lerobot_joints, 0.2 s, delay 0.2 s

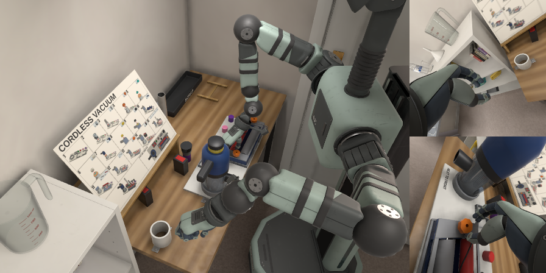R joints 120 11 2 135 -20 42 -50, 377 -148 65, -1 -2 -100, 87 49 -2, 34, tips 11 16 104, 20 62 105, 6 62 106, -9 34 55. L joints 147 61 44 108 61 -1 -47, 512 339 303, -1 -1 -100, -100 0 1, 26, tips 13 -20 105, 20 -58 106, 6 -58 105, -9 -34 55. Torso joints 714. Base. Camera 489 776 1092, -1 -70 -71, -100 1 0
{"right_j1.pos": 120.2, "right_j2.pos": 11.2, "right_j3.pos": 1.6, "right_j4.pos": 134.7, "right_j5.pos": -20.2, "right_j6.pos": 41.8, "right_j7.pos": -50.2, "right_grip.pos": 42, "right_thumb_x.pos": 11.2, "right_thumb_y.pos": 15.6, "right_thumb_z.pos": 104.1, "right_index_x.pos": 19.9, "right_index_y.pos": 62.0, "right_index_z.pos": 104.9, "right_middle_x.pos": 5.9, "right_middle_y.pos": 61.9, "right_middle_z.pos": 105.5, "right_ring_x.pos": -8.7, "right_ring_y.pos": 33.8, "right_ring_z.pos": 55.3, "left_j1.pos": 146.7, "left_j2.pos": 61.5, "left_j3.pos": 44.4, "left_j4.pos": 108.0, "left_j5.pos": 60.5, "left_j6.pos": -0.9, "left_j7.pos": -46.7, "left_grip.pos": 32, "left_thumb_x.pos": 12.9, "left_thumb_y.pos": -19.8, "left_thumb_z.pos": 104.7, "left_index_x.pos": 19.6, "left_index_y.pos": -58.0, "left_index_z.pos": 105.5, "left_middle_x.pos": 5.8, "left_middle_y.pos": -58.1, "left_middle_z.pos": 105.3, "left_ring_x.pos": -8.6, "left_ring_y.pos": -33.5, "left_ring_z.pos": 55.3, "t1.pos": 713.6, "forward.pos": 0.0, "left.pos": 0.0, "turn_left.pos": 0.0}

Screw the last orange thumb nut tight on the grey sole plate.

{"right_j1.pos": 117.9, "right_j2.pos": 7.2, "right_j3.pos": 6.0, "right_j4.pos": 140.5, "right_j5.pos": -17.7, "right_j6.pos": 51.4, "right_j7.pos": -46.5, "right_grip.pos": 39, "right_thumb_x.pos": 14.8, "right_thumb_y.pos": 18.0, "right_thumb_z.pos": 104.5, "right_index_x.pos": 20.4, "right_index_y.pos": 62.3, "right_index_z.pos": 104.9, "right_middle_x.pos": 4.9, "right_middle_y.pos": 61.9, "right_middle_z.pos": 105.5, "right_ring_x.pos": -8.7, "right_ring_y.pos": 33.9, "right_ring_z.pos": 55.6, "left_j1.pos": 146.7, "left_j2.pos": 61.3, "left_j3.pos": 44.5, "left_j4.pos": 108.0, "left_j5.pos": 60.6, "left_j6.pos": -0.9, "left_j7.pos": -46.6, "left_grip.pos": 32, "left_thumb_x.pos": 13.1, "left_thumb_y.pos": -20.2, "left_thumb_z.pos": 104.7, "left_index_x.pos": 19.6, "left_index_y.pos": -58.1, "left_index_z.pos": 105.5, "left_middle_x.pos": 5.8, "left_middle_y.pos": -58.1, "left_middle_z.pos": 105.3, "left_ring_x.pos": -8.6, "left_ring_y.pos": -33.5, "left_ring_z.pos": 55.4, "t1.pos": 713.6, "forward.pos": -0.1, "left.pos": 0.1, "turn_left.pos": 0.0}
